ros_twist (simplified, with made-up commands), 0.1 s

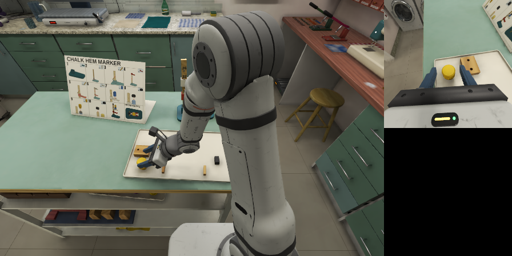R 390 337 78, 10 78 -61, 99 -13 0, 58. Base. Camera 3 150 667, 68 0 -73, 0 -100 0

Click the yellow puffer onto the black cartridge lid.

twist: {linear: {x: 0.005, y: 0.010, z: -0.024}, angular: {x: 0.00, y: 0.00, z: 0.00}}
gripper: {position: 0.058}
cmd_vel: {linear: {x: 0.000, y: 0.000}, angular: {z: 0.00}}
